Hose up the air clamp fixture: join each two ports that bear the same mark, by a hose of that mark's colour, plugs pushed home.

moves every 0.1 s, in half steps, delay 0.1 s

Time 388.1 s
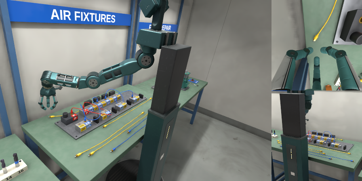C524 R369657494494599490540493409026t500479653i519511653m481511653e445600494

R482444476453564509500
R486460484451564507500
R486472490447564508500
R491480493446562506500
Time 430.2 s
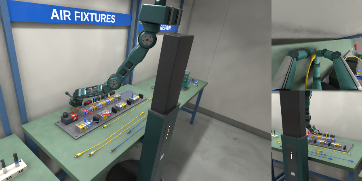C524 R408679552508560580589460521006t500484651i504503647m489506651e477606507

Ri499499500m508495496
hold
R502500500
R502496500
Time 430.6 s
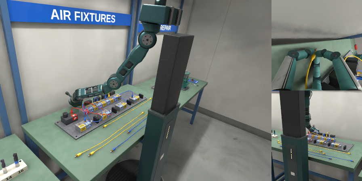C524 R408679552508560580589460521005t500484651i504502647m489507651e477606507

R502490500
R500482500t500503499i502501501m504497498
R502480498
R500480500i502500501m504497498
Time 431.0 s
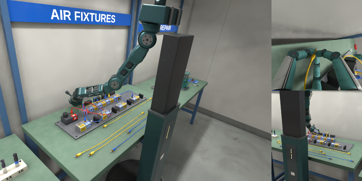C524 R408676551508560579589460521006t500484651i504502648m489507651e479607507

R500488500t500502499i504502502m501499499
Rm501498500
Rm501498500
Rt500503499m502498499
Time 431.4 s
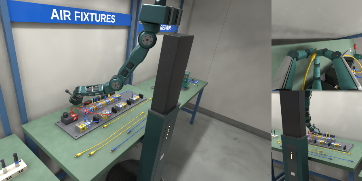C524 R408674551508560579589460521010t500483651i507504649m488507652e481608507

Rm502497499
Rm502497499
R500496500m502497499
R500482498m502497499
